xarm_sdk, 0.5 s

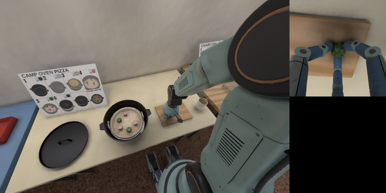R 285 -46 27, 1 -1 -100, 42 91 0, 24, tips 0 -19 147, 18 10 147, -17 10 147. Base. Camera 52 188 620, 58 -18 -79, -30 -95 0
arm.set_servo_cartesian([285.2, -45.6, 27.0, -179.8, 0.7, 154.9])
arm.set_gripper_position(143)
arm.move_thumb(0.0, -19.3, 146.9)
arm.move_index(18.5, 10.2, 146.6)
arm.move_middle(-16.9, 9.6, 147.0)
base.move(0.0, 0.0, 0.0)

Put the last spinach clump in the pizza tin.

arm.set_servo_cartesian([288.1, -29.7, 67.6, -179.8, 0.7, 154.4])
arm.set_gripper_position(50)
arm.move_thumb(0.0, -15.4, 145.2)
arm.move_index(12.1, 7.1, 144.0)
arm.move_middle(-10.9, 6.6, 144.4)
base.move(0.0, -0.1, 0.0)
